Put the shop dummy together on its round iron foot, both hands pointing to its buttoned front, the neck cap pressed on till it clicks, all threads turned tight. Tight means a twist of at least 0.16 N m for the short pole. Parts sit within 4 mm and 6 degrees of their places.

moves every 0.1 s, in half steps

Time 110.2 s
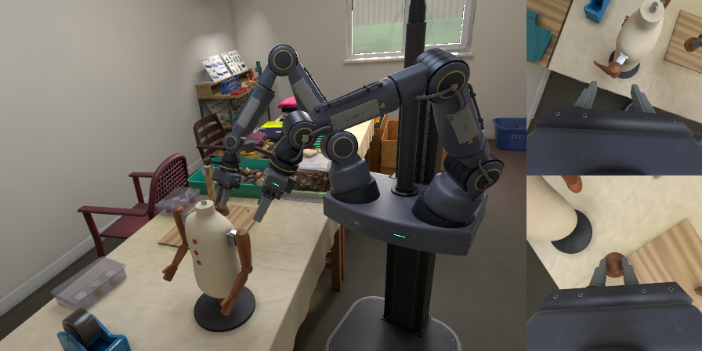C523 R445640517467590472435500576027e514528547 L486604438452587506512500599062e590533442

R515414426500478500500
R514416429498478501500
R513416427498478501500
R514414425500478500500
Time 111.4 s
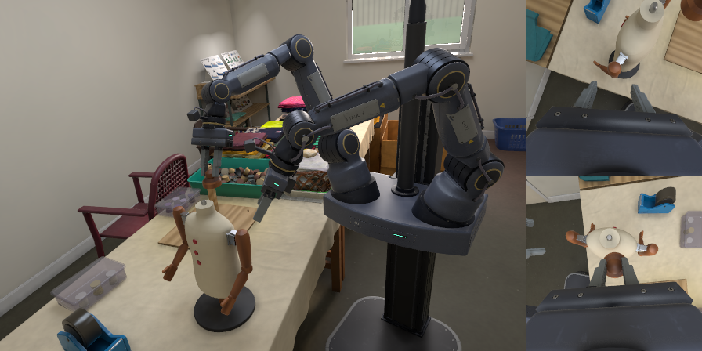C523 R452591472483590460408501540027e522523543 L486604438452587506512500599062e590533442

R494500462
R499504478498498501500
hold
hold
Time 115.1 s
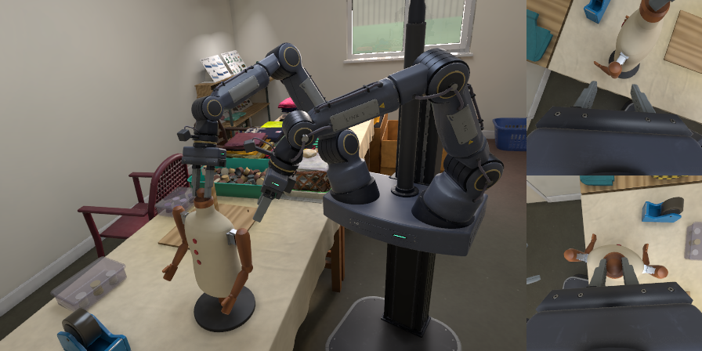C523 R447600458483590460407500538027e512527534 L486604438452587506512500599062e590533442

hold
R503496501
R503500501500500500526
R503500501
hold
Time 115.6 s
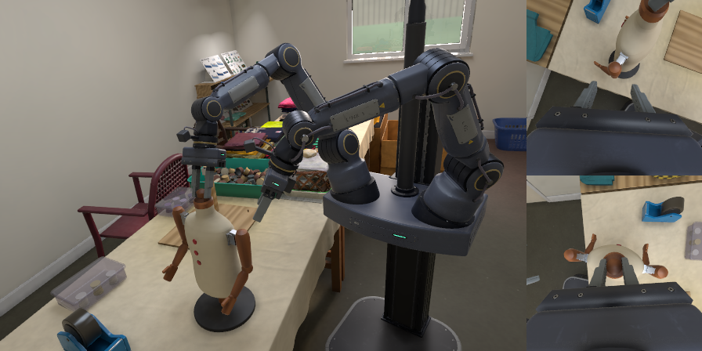C523 R447600458484590460407500538027e512527533 L486604438452587506512500599062e590533442

hold
hold
hold
hold
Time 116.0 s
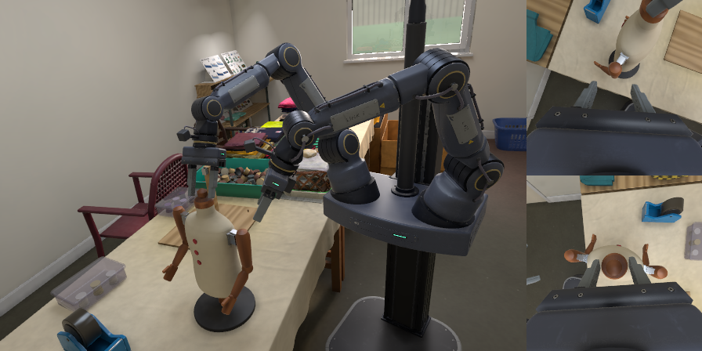C523 R447600458483590460407500538053e512527533 L486604438452587506512500599062e590533442

hold
R505496501
R508478509
R512458521
R520442530
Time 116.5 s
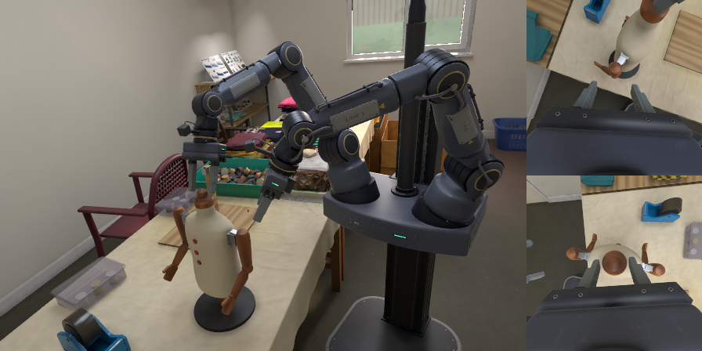C523 R448596460483590460407500538053e514526535 L486604438452587506512500599062e590533442

R530436536
R546444540
R561456546
R568466546
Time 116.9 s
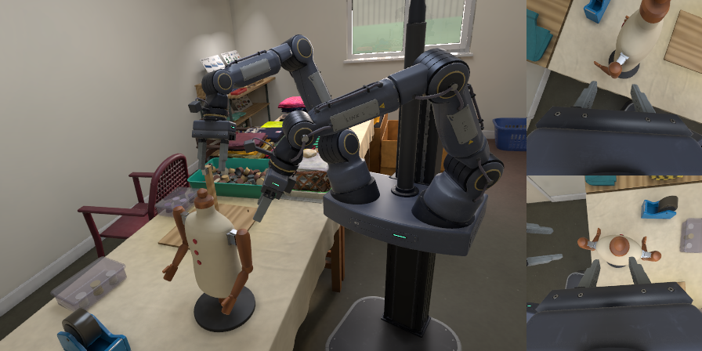C523 R457584468483590460407500538053e524523545 L486604438452587506512500599062e590533442

R567472544
R554480533
R538488522
R519494510
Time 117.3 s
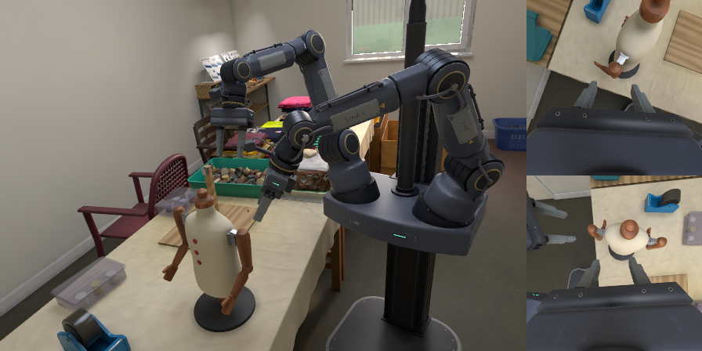C523 R468580476483590460408499538053e534522553 L486604438452587506512500599062e590533442

hold
hold
hold
hold
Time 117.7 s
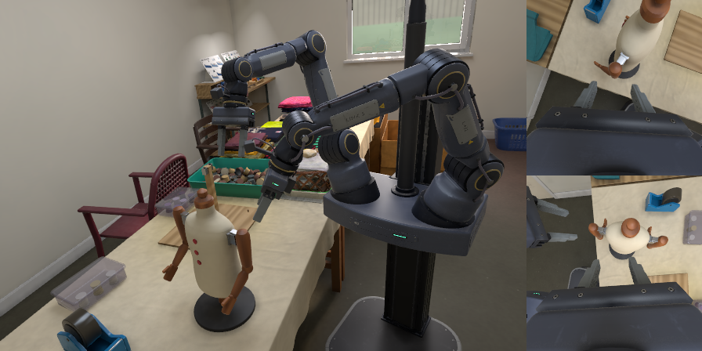C523 R469580476483590460407500538053e535522554 L486604438452587506512500599062e590533442

hold
hold
hold
hold
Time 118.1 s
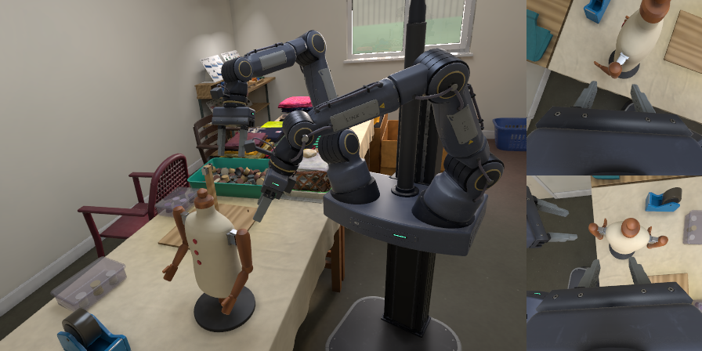C523 R469580476484590460407500538053e535522554 L486604438452587506512500599062e590533442

hold
hold
hold
hold
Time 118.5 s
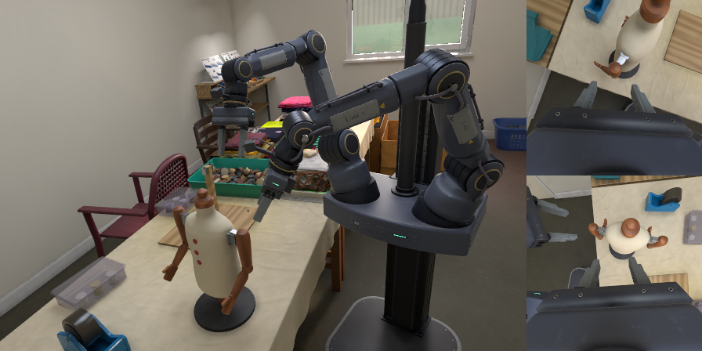C523 R469580476484590460407500538053e535522554 L486604438452587506512500599062e590533442

done
